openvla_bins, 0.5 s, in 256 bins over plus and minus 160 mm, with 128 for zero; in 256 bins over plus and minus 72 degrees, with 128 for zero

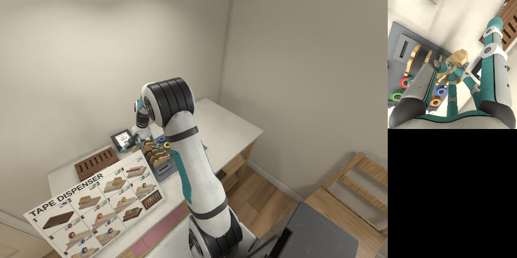R -301 95 881, -26 77 58, -35 -64 69, 5, tips 0 -10 145, 95 -31 143, 6 9 146, -6 9 145, -95 -31 143. Base. Camera 1599, 0 -74 -68

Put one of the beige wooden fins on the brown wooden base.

20 143 111 127 162 161 10 128 128 128 127 128 128 129 127 128 128 127 128 129 128 128 128 128 128
